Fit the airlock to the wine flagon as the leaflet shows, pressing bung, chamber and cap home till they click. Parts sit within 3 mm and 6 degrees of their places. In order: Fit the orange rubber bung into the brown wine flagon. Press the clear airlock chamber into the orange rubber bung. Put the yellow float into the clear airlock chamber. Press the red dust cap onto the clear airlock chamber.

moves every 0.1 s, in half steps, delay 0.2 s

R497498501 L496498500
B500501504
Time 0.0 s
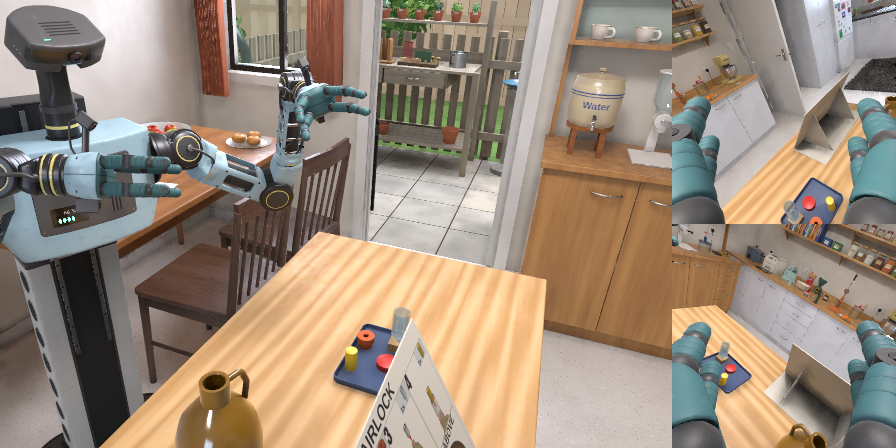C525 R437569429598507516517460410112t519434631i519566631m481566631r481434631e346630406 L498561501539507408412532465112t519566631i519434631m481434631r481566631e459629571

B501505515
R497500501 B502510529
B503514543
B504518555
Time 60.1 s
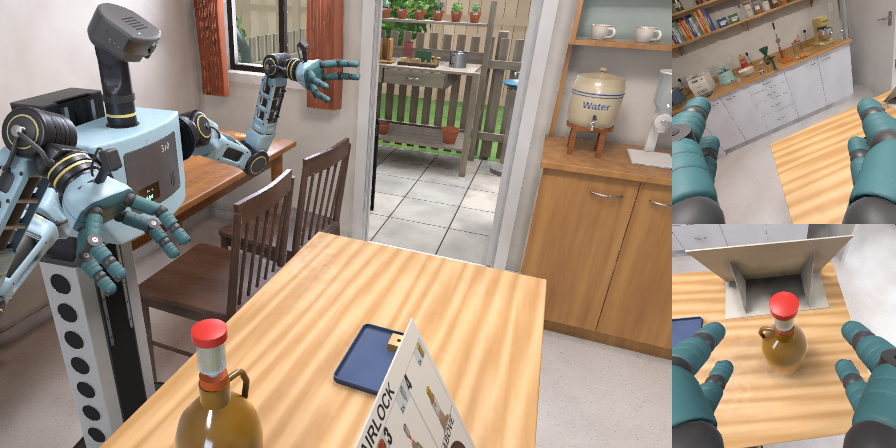C525 R437586399567564463452500412092t519446631i519554631m481554631r481446631e362616406 L502561594580507440441532426112t519566631i519434631m481434631r481566631e434629635

done
